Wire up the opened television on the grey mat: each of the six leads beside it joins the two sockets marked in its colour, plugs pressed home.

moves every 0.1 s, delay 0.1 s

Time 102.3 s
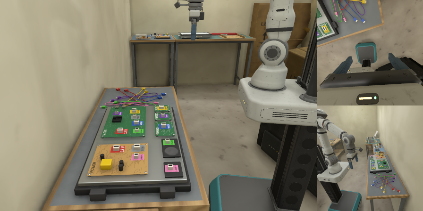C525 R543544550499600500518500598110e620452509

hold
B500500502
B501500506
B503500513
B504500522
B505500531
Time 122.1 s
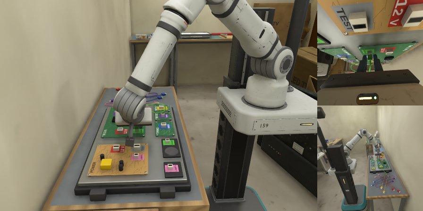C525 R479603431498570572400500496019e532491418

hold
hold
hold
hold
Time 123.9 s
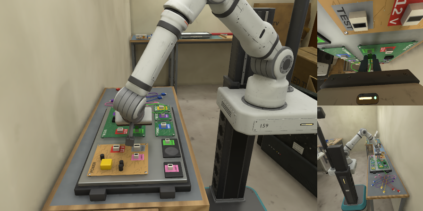C525 R479603431497569572400500496013e532491418

hold
hold
hold
hold
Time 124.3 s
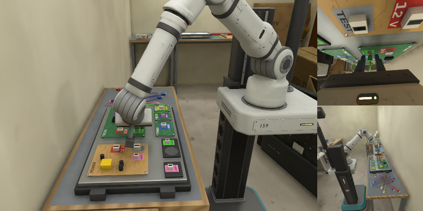C525 R479604430497569572400500496028e532492418

hold
hold
R501496496500500500506
R501491492
R500484489
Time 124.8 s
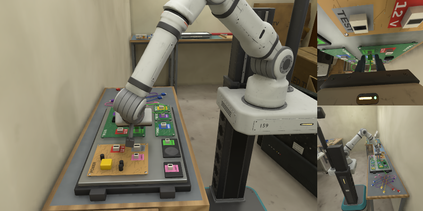C525 R479603430497569572400500496028e532492418

R500478489
R498469496
R495463506500499500500
R490464523498496500500
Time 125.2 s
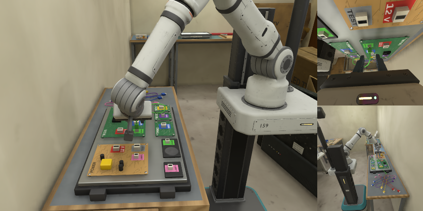C525 R479593426497569572400500496034e536487418

R486469537497493499500
R484477548496489499500
R483484552494485499500
R482489555493483499500
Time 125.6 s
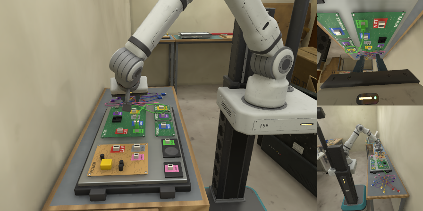C525 R473580440491572568401500486034e542476430

R482492556493482498500
R482496555493481497500
R482499555493482497500
R482502556494484498500
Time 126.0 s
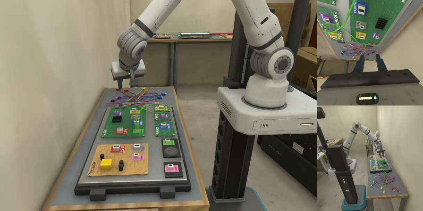C525 R466576465476580556408501460034e547468447

R482506555495486498500
R484513549497490498500
R487519542498494499500
R491522528499497499500
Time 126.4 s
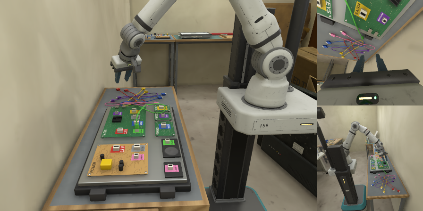C525 R458579488469584544419500442034e546468460

R495522516
R497517506
R499512502
R500506500
